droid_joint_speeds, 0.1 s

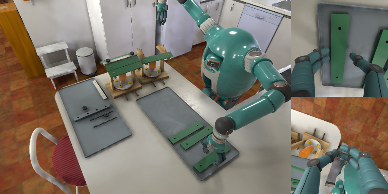R joints 149 101 -108 103 -61 111 0, 344 -397 316, 0 0 -100, -85 -53 0, 3, tips 0 -11 145, 12 10 147, -12 10 146. L joints 90 85 -93 69 -73 76 -77, 492 543 38, 0 2 -100, 21 -98 -2, 51, tips 0 34 146, 12 -33 146, -12 -33 147. Torso joints 472. Base. Camera 953 853 874, -26 -68 -69, -93 36 0

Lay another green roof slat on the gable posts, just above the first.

[0.00, 0.00, 0.00, 0.00, 0.00, 0.00, 0.00, 0.97, 0.000, 0.000, 0.000, 0.000, 0.000, 0.000, 0.000, 0.000, 0.000, -0.08, -0.03, 0.00, -0.04, 0.01, -0.08, -0.03, 0.60, 0.000, 0.000, 0.000, 0.000, 0.000, 0.000, 0.000, 0.000, 0.000, 0.000, 0.000, 0.000, 0.00]
